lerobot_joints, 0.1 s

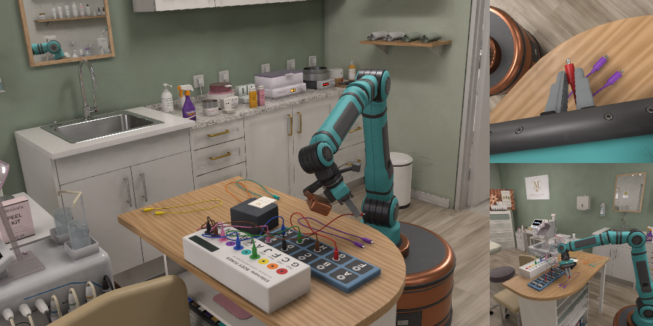R joints -14 11 97 27 93 51, 638 252 84, -42 36 -84, 65 76 0, 12. Base. Camera 1858 1048 740, -65 -69 -32, -71 70 -6
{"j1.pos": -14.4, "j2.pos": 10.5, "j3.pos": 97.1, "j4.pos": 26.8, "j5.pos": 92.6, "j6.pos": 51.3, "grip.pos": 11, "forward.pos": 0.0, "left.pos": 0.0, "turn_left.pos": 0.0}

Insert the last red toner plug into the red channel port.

{"j1.pos": -17.7, "j2.pos": 13.6, "j3.pos": 88.3, "j4.pos": 13.2, "j5.pos": 88.5, "j6.pos": 50.1, "grip.pos": 0, "forward.pos": -0.1, "left.pos": 0.1, "turn_left.pos": 0.0}
